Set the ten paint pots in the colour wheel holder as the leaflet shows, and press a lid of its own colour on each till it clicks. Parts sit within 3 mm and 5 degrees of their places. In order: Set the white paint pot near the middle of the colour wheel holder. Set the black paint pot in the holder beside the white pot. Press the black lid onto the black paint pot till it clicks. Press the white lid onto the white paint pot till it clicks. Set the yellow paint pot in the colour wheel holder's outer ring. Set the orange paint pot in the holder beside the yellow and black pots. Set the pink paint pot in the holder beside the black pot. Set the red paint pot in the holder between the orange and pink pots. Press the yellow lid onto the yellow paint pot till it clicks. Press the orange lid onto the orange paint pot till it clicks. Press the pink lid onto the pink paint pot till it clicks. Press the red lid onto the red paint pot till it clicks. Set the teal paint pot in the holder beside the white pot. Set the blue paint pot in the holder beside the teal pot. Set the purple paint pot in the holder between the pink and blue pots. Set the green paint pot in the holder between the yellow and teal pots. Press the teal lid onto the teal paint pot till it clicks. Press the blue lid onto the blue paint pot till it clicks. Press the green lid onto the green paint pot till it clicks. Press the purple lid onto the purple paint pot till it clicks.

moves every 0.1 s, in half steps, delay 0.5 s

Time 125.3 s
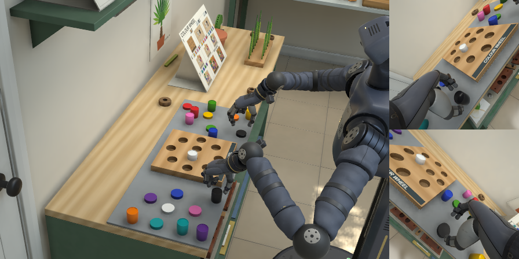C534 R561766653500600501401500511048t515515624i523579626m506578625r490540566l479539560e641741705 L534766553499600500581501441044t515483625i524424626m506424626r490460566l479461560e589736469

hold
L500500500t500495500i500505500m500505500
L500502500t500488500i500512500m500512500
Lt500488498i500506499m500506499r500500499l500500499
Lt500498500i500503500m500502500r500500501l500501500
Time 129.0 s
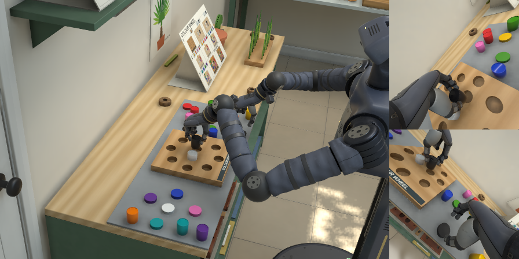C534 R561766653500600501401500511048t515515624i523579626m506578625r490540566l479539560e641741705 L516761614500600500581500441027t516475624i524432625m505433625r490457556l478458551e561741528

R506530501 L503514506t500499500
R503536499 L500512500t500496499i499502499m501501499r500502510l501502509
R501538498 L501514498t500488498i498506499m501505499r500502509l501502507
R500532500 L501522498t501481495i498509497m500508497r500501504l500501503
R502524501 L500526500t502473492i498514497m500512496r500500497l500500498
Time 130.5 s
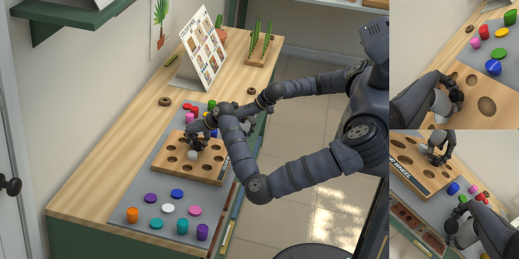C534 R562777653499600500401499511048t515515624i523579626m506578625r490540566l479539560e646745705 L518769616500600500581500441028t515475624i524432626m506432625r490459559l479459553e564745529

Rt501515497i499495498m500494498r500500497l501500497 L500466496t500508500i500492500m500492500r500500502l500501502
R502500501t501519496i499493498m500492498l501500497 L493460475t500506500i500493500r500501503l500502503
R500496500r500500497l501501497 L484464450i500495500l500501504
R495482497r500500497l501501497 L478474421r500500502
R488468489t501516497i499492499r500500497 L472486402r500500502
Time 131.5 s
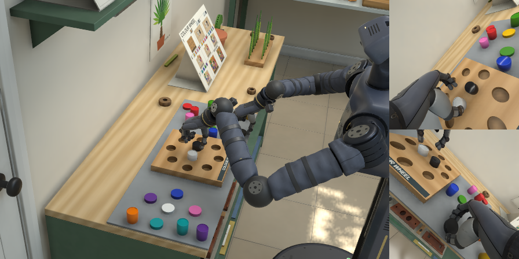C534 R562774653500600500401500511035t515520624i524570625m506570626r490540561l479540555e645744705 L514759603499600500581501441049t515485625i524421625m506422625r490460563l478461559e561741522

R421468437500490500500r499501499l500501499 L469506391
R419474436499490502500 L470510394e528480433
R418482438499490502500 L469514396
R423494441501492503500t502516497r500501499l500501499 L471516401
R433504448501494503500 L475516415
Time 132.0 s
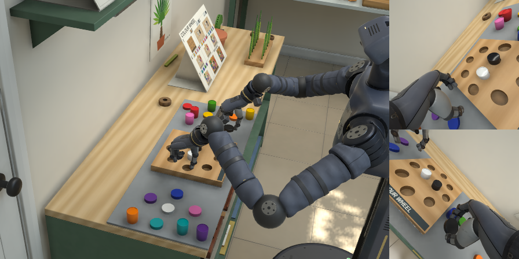C534 R545763640500600500400500504035t515520624i524569625m506570626r491541558l479540552e624744695 L505760574499600500581501441049t515485625i524421625m506422625r491460566l479461560e566740499

R453510465499496502500 L482516437
R472514480 L489514462
R488512493 L495508484
hold
hold
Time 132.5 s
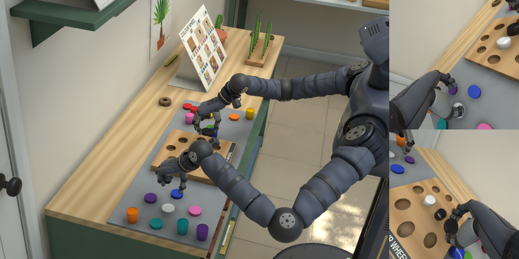C534 R523758623500600501400500495035t515520625i524569625m506570626r490542557l478541551e603740678 L496763546500600500581500441049t515485625i524421625m506422625r491460566l479461560e574735483

hold
hold
R497508489503500499500t502528493i498487497m500486495r500501501l500500501
R493516480504500500500t504542484i497479494m499479491
R494516483t505547480i497476492m499477489r500501500
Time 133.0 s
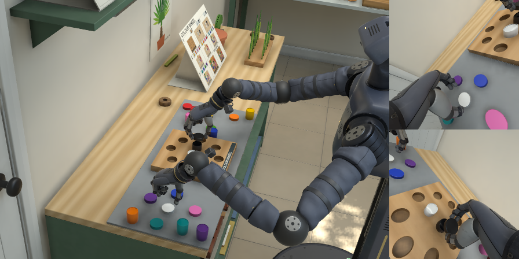C534 R518760619500600500400500494035t515520625i524569625m506570626r490542556l478542551e599739672 L494766538500600500581500441049t515485625i524421625m506422625r491460566l479461560e577734479

R499514493t505548479i497475491m499476489 L500502500
R500514500l500500499 L502510501
R501516503 L503524502
R500522500t506547479 L504538500
R500528500t506545480i496477492m500477490r500500499 L503544499
R500534500t506543482i496479492m500479491e507508504 L500540500
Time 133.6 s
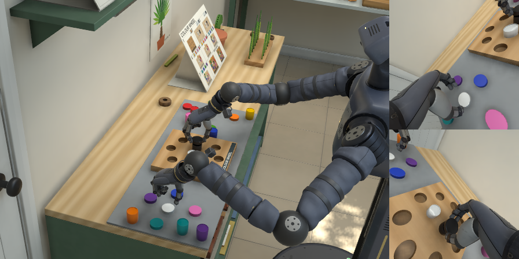C534 R517763616500600502400500494033t515521624i524569625m506569625r490543557l478542552e598740669 L494766538500600500581500441049t515485625i524421625m506422625r491460566l479461560e577734479

R501540503t506541484i496480493m499480492 L497532501
R501528503t505542483 L497518501
R501514503t506547480i496478492m499478491 L496508500
R501510503t506548479i496477492
hold
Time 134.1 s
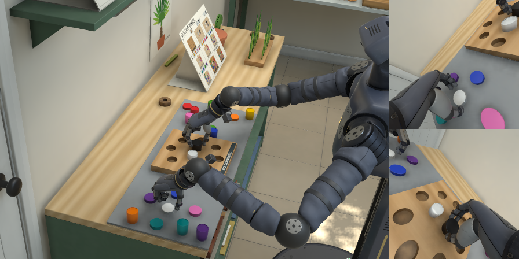C534 R517766616499600502400499494033t514521625i525568625m506569625r490543556l478542551e599742669 L495773539500600500581500441049t515485625i524421625m506422625r491460566l479461560e578737479

hold
Rt507547479
hold
Rt506546480 L497502501
hold
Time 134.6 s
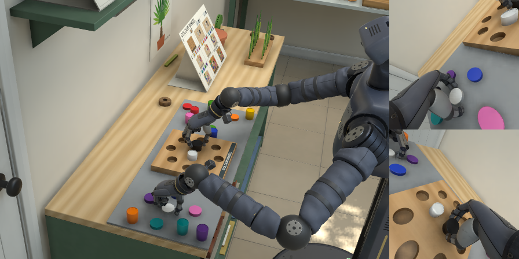C534 R517767616499600502400499494033t514520624i525567625m506569625r490543556l478542551e599741670 L495777538500600500581500441049t515486625i524421625m506422625r491460566l479461560e579738479

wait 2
Rt503525493i498488497m499488496 Lt500491500i500508500m500509500
R500510500t501500500i500499500m500499500 Lt500488500i500512500m500512500
Rt500499500i500501500m500501500 Lt500487500i500512500m500512500
R502508501t500498500i500503500m501503500 Lt500499500i500501500m500501500
R502506501t500498500i500504500m500504500 Lt501492498i500501499m500502498l500500499
R500498500t500495500i499507500m500507500r500499502l500499501 Lt501486496i499504498m500504497r500500497l500500497
R500482500t501498500r500497503l501497503 L500500500t501482496i499507498m500507497
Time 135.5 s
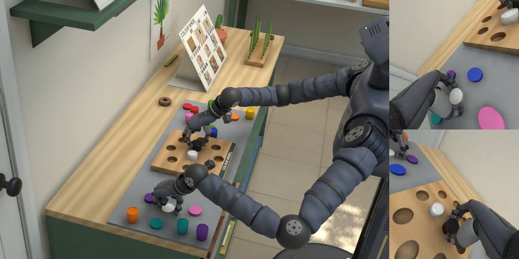C534 R517767616499600502400499494034t514520624i525568625m506569625r490543556l478542551e599741670 L495777538500600500581500441042t515483625i524426626m506426626r491460566l479461560e579738479

R504468505t501500500i499503500m500502500r500498506l500499504 L499496502t501484497r500500497l501500497
R520464525t501502500r500499504l501499503 L500486504i499508499m500508498r500500497l501499498
R537468548t500502500i499500500l500501504 L504476509l501499498
R554478567t500502500r500500502l501499504 L509466528r499500497l500500498
R563488579l501499504 L514464549
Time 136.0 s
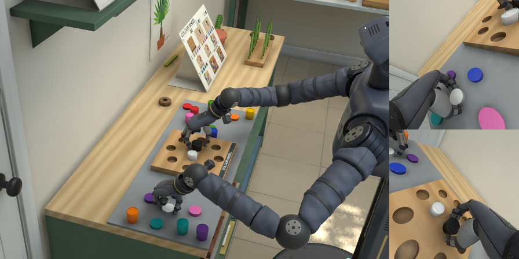C534 R517768616500600502400500494046t514514624i525575625m507576625r490542557l478541551e599741670 L495777539500600500581500441036t515480624i524429625m506429625r491460564l479461558e579738479

R566496583499498497500r500500502 L517466567r500499497l500500498
R568498584r500500502 L520468578
R568500584r500500502e578494574 L523474582
R568502584r500500502e583488572 L523476582r499499499l500499499
R568504584 L522478583
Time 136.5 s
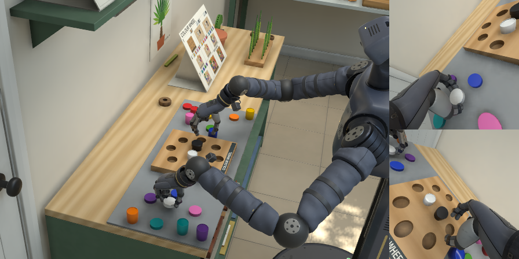C534 R526760628499600502400499494045t515517624i524576625m507576625r490541562l478539558e604740679 L496771543500600500581500441035t515480624i524429626m507429625r490460560l479460554e578738480

R566504583498500499500 L522480583
R566506583 L522482583r500499499l500499499
R566508583499500497500 L522484583
R567510581 L524488584
R565512580 L522492583
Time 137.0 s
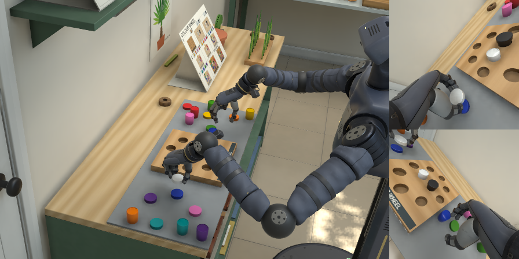C534 R545760650500600502400500493044t515517624i524576625m507576625r490540565l479539559e624740699 L502764564500600500581500441035t515480624i524429626m507429625r490459557l479459552e571739490

R559514574498500499500 L519496573
R552514566 L515500559
R538514547 L511506541
R522512526 L507508525
R509506512 Le498496503
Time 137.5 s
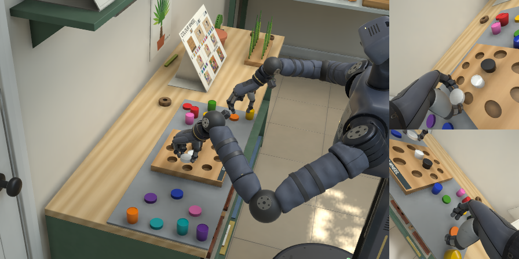C534 R563762673501600501400501493044t515517624i524576625m507576625r490540566l479539559e652732713 L508760587500600500581500441035t515480624i524429626m507429625r490458556l478458551e564741506

L499502502
hold
hold
hold
hold
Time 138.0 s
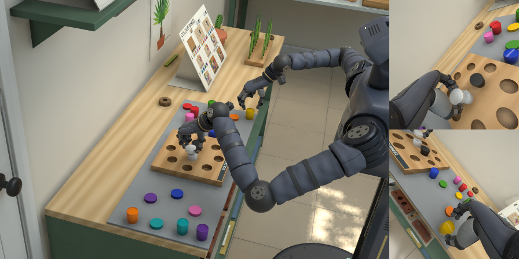C534 R574765686501600500400501493044t515517624i524576625m507576625r490540566l479539559e672717718 L511760600500600500581500441035t515480624i524429626m507429625r490458556l478458551e562741517

L501500498
R500500500
L503500499
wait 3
L505506507t502473493i498514496m499513496
L510514515t504459484i497521493m499520492r500499501l500500501
L509516512t505454480i497524491m499522490r500499500
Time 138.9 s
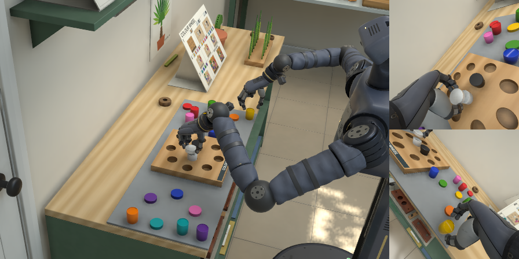C534 R574765686501600500400501493044t515517624i524576625m507576625r490540566l479539559e672716718 L511760600500600500581500441035t515480624i524429626m507429625r490458556l478458551e562741516

L504514505t505453479i497525491m499523490l501500500
R501506498 L502514501
R501512498499500502500 L500516500l500500499
R501518498 L500522500
R500520500 L500526500
R500518500 L500532500
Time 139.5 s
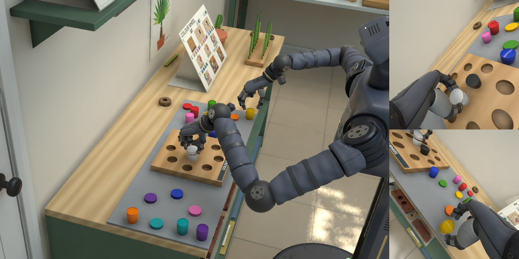C534 R574765686501600500400501493044t515517624i524576625m507576625r490540566l479539559e672716718 L513763602500600500581500441033t515479624i524430625m506430625r490457557l478458552e563742518

R498514499 L500540500t505455480i497524492
R496510500 L500528500t506454479
R495506502 L498514499
L498512499
L501512498
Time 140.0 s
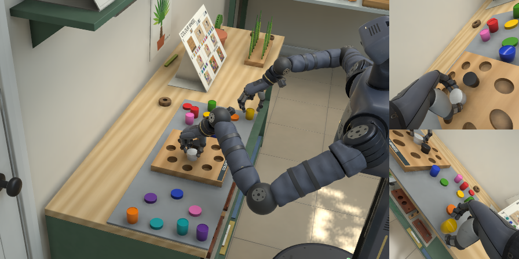C534 R574769686500600500400500493044t515517624i524576625m507576625r490540566l479539559e673717718 L513766602499600501581501441033t515478624i524430625m505430625r490457556l478458551e564744517

L501512498
hold
hold
hold
R497502501
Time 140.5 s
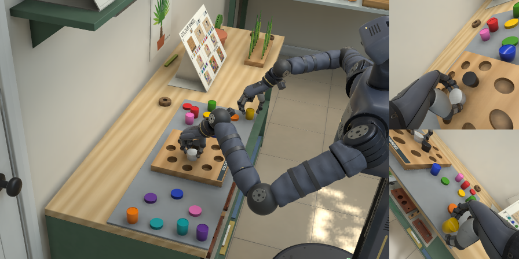C534 R574771686500600500400500493044t515517624i524576625m507576625r490540566l479539559e673718718 L513767602499600501581501441033t515479624i525431625m504431624r490457556l478458551e564744517

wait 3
R497502501t500508500i500492500m500492500 Lt502475493i498512497m501512496
R497504501t500512500i500488500m500489500 L500510500t500501500i500501500m500501500
Rt500502500i500498500m500498500 Lt500501500i500499500m500499500
Rt501511498i499496499m500497499r500500499l500501499 L501508498t500502500i500497500m499497500
R500498500t503528490i498488496m499489495r500500497l500500498 L501504498t500502500i500496500m500496500
R500492500t505542481i498479493m499480492l501500497 L501496498t500505500i500494500m500494500r500501502l500501501
R494482494t505541480i498478492m499479491r500500497l501500497 L500484500t500503500i499495500m501495501r500502504l500500503
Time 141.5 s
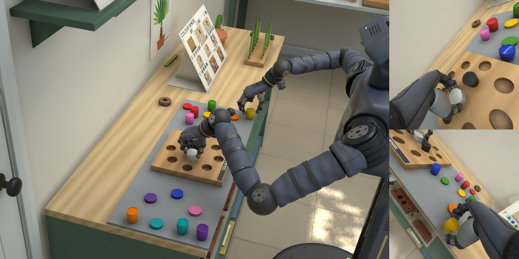C534 R574771686500600500400500493036t515521624i524572625m507572625r490540566l479539559e673718718 L513767602499600501581501441034t515479624i525431625m505430624r490457556l478458551e564744517

R485474487t505541480i497475491m499477490r500500497 L497472496t500501500i499498500m501498501r500501503l501501503
R463466468l500500498 L488468480t500498500m501500500r500501507l501502506
R443466450r500500497l500500498 L475470459500498500500m501501500
R429468439t505540481i497476492m500479491l500500498 L464478438500496500500l500500503
R423474434t505538483i497478493m500480492r500501497l500501498 L455486424500496500500t500499500r500500502l500500502
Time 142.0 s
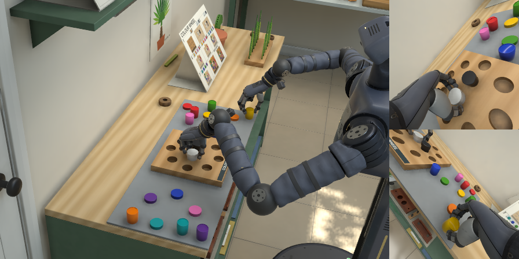C534 R574770686500600500400500493027t515528623i524570625m506570625r490540563l479539557e673718718 L513767602500600500581500441045t515485624i525425625m504424625r490458557l478459552e564745517

R420476430t504536484i497479493m500481492l500501498 L452494418501496498500
R420478430t504535485m500482493r499501498 L453496416501494498500
R419482432t504534486i497480494r499501498l500501499 L453498416500494500500
R419484432t504533486i497481494m500483493l500501499e400506449 L453500416498494499500
R420486430t504532487r500501499e407498445 L450502417500492500500
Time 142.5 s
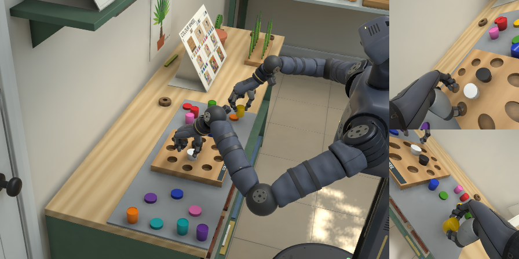C534 R560762675500600500400500493027t515527624i525569625m506569624r491540559l479539554e657730714 L507760592499600500582501442045t515483624i524424625m506424625r490459565l478460558e563741513

R420488430r500502499l500501499 L450502417500492500500
R422490431t503531488m499483494 L453504416500494500500
R421492433 L452504418500494500500
R419496432i498482494m499484494 L452506418500492500500e501482478
R420500430 L454506419500494500500
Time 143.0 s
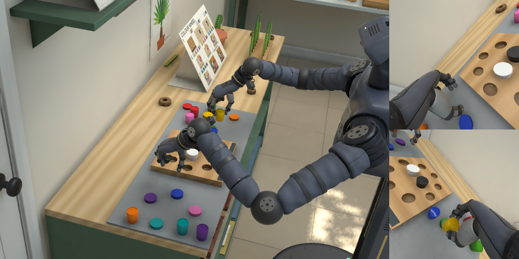C534 R537757656501600500400501493027t515527624i524569625m507569625r490542556l478541551e626738701 L494760569501600500585500447044t515483624i524424625m506424625r490459566l478461559e565737501

R419504432t504530489i497483495 L453508416499494502500
R421508433t504531488i497483495 L454510419499494502500
R427516438 L458512428
R437522449 L464514441500498500500
R458522465t504533487i497482494m499483493 L477512460
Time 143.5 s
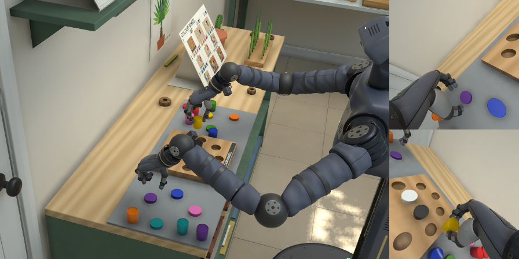C534 R515755637501600500400501493027t515527624i524569625m507569625r490543556l478542551e604735683 L480761546501600500588499453044t515483624i524424625m506424625r490459566l478461559e566733494

R476520482 L489510475497498501500
R490512494 L494504490
hold
Rt505534486i498481494m499482493
hold
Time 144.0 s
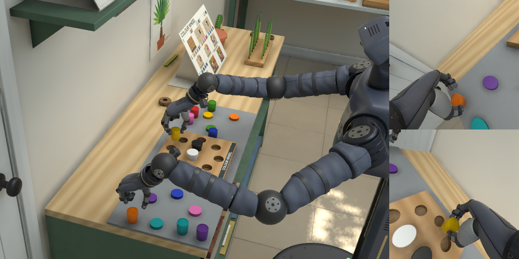C534 R496758620501600500400501493027t515526624i524569625m507569625r490543556l478542551e589729661 L469764527501600500590499455044t515483624i524424625m506424625r490459566l478461559e564730493

R500500500
Rt504534486m500483493
hold
hold
hold
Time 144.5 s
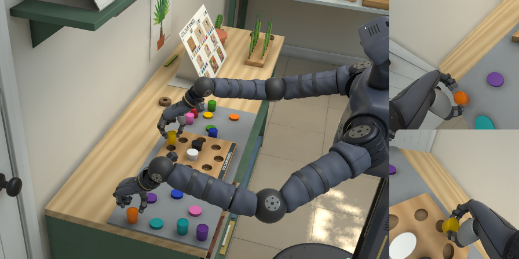C534 R494761619500600500400500493027t515527624i524569625m506569625r490543556l478542551e588728657 L468765525501600499590499456044t515483624i524424625m506424625r490459566l478461559e564729494

hold
R503498499t503533487
hold
hold
hold
R499508490t502517495i499490498m500491497 L500506500502500501500
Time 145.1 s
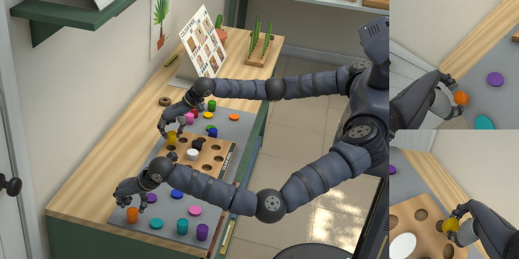C534 R494761619500600500400500493027t515526624i524569625m506569625r490543556l478542551e588728657 L468765525501600499590499456044t515483624i524424625m506424625r490459566l478461559e564729494

R499516481t501500500i500499500m500499500 L501512498
R500516484t500501500i500499500 L501516498502500501500
R499512493t500502500i500499500m500499500 L501518498
R500512500t500508499i499498500r500497510l501497509 L502518501
R500516500t501516497i499494499m500495499r500497508l501498507 L501514503
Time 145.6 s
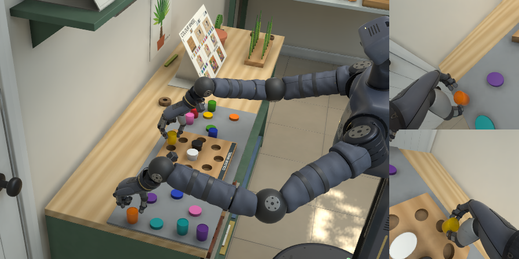C534 R494761618500600500400500493027t515526624i524569625m506569625r490543556l478542551e588729657 L468765525501600499590499456044t515483624i524424625m506424625r490459566l478461559e564729494

R500522500t502523494i498489497m500491497r500499504l501499503
R500526500i498488497m500489496r500500497l501501498
R502518501t502519495i498489497m500490496
Rt502517496i499491498m500491497r500500497l500500498
Rt502515496m500493498r500501497l500500498
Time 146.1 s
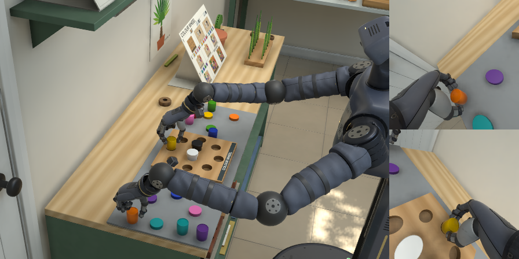C534 R493765616500600500400500493030t515525625i524570626m506570625r490541561l479540555e588730655 L468770525500600501590500456044t515483624i524424625m506424625r490459566l478461559e565731494

Ri499492498l500500498
Rt501513496i499493498m500494498r500501498l500501498
Rt501513497r500501498l500501498
R500500500t501506499i499497499m500497499r500500499l500500499 L500500500t500492500i500508500m500509500
Rt500500501i500500501m500500501r500499501l500499501 L500502500t500488500i500512500m500512500
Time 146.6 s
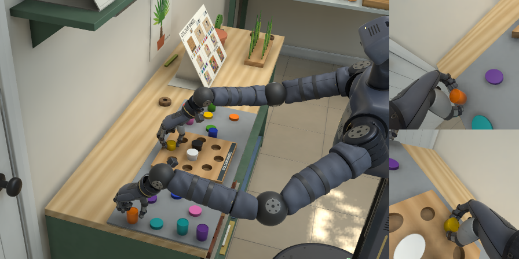C534 R494769616500600500400500493028t515526625i524569626m506569625r490541559l479540554e589732654 L468771525500600500590500456044t515483624i524424625m506424625r490459566l478461559e565732494

R500498500t500499500i500502500m500502500 L502504501t500498500i500502500m500502500
Rt500498500i500503500m500503500r500500501 Lt501489498i499504499m500504498r500500499l501500499
R500494500t500497499i500504499m500504499 L500500500t503471490i498512496m500512494r500500497l501500498
R500486500t500493500i500506500m500506500r500500502l501500502 L500496500t505458481i497522493m499521491l501500497
R500478500t500494500i500504500m500504500r500500504e494484506 L500486500t505458480i497522492m499522490r500500497
R502470501l500500502 L500470500t505458480i497524491m499524490r500500497l501500498
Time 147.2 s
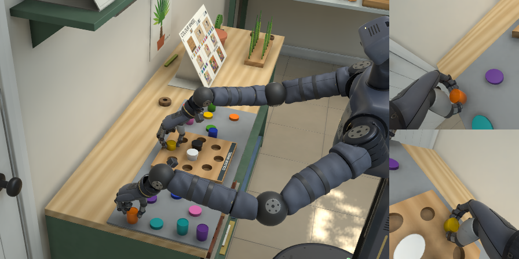C534 R493769616500600500400500493031t515524625i524570626m506570626r490541557l478540552e589732654 L468771525500600501590500456030t515477625i524431626m506431626r490459566l478461559e565732494

R504466509502498501500t500499500i499500500r500500504l500500502 L503454506i498525491r500500497l500500498
R506470522r499500503 L509442521m501523490r500500497l500500498
R512476536500496500500l500500502 L516446546t504460481i497522492m501521491r500500497l500500498
R516484550498492499500r500500502 L523458573t503463484i496519494m501519493l500499498
R518490558498490499500l500500502 L531470593t503466486i497517495m499517493r500499497l500499498
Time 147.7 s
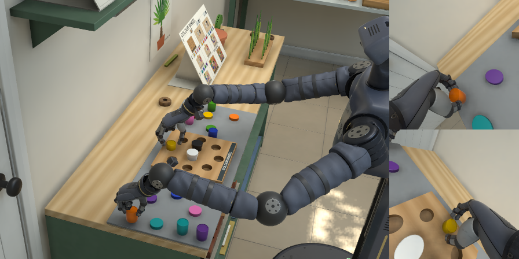C534 R493766616500600500400500493044t515517625i524576625m506576625r490541561l479540555e588730655 L468769525500600500590500456027t516473624i523431625m505431625r490459562l479461556e565731494

R518494563500488500500 L535478602t502468487i498517495m500516494e490502522
R519496564500488500500r500499501 L535484602t502470489i498516495m500516494l500499499
R520498562500488500500l501500501 L535484602t502471489m500515494r499499499l500499499
R520500562500486500500 L536488603t502472490i498515495
R519502564500486500500l500499501 L535490602t502473491i498514496m500514495r499498499l500499499
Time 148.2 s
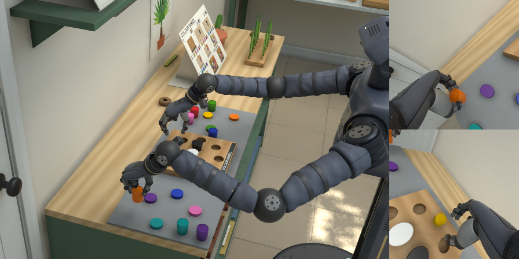C534 R496759625500600500401500489044t515517625i523576625m506576625r490541565l478540557e590729662 L472756537500600500590500456027t515474624i523432625m506432625r490460558l479460553e564729494

R519504564501486498500 L534490604
R519504564501486498500 L534492604t502472490i498514496
R519506564498486499500 L535496602t502471490
R519508564498488499500 L536498603t502469489i497515496m499515494
R519510561500490500500 L536498603t503467487i497517495m499517493
